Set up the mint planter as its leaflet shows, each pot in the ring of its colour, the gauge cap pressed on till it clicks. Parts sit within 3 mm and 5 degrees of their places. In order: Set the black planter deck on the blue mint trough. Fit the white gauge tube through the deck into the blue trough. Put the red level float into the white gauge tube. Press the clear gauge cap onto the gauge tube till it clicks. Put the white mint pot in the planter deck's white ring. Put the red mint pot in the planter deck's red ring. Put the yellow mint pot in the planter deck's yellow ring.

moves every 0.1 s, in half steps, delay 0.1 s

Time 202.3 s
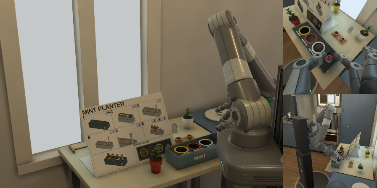C522 R587728729432571518522497597021t500477675i530609669m500521678r470616664e577604691

R432470571498484486500i500513490r500506495
R427482579496480483500i500509493r500503497e433516489
R433492579498476482500i500506496e436528499
R434498575500472480500r500501499
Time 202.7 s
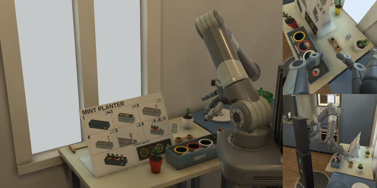C522 R573723745439579506508498600042t500467676i530622659m500531678r470623659e564603686

R438504570500472478500
R443510564503472476500r500503497
R441516562505472476500r500504497
R439522562504474478500
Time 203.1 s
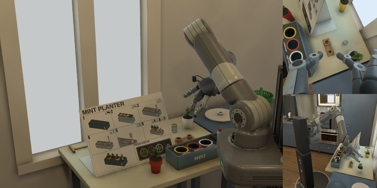C522 R558725762456589493482499598042t500466676i530625657m500532678r470622660e551615689

R435534563506474479500
R431544563506476481500r500501499e460574520
R434554555506480485500e464580520
R443562546507484489500e476572520
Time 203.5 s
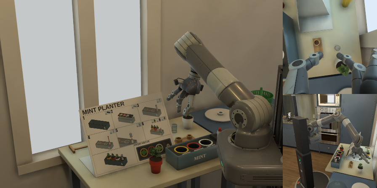C522 R543734775472595488464501593042t500466676i530624657m500532678r470625657e543631694

R463556530507490493500
R480542514504496496500
R493522505502498498500
hold
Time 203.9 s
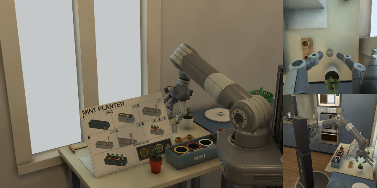C522 R537744780477597489459501591042t500466676i530624657m500532678r470624657e541639696

R502500500
hold
R500502498
R500510498
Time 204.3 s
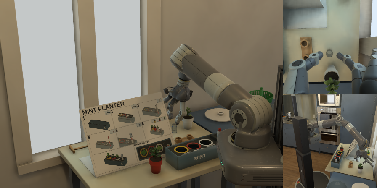C522 R538744780477597489459500591042t500466676i530624657m500532678r470624657e541640696

R502520498
R504534500502500500500
R502542500t500505500m500495500
R500536498m500494500
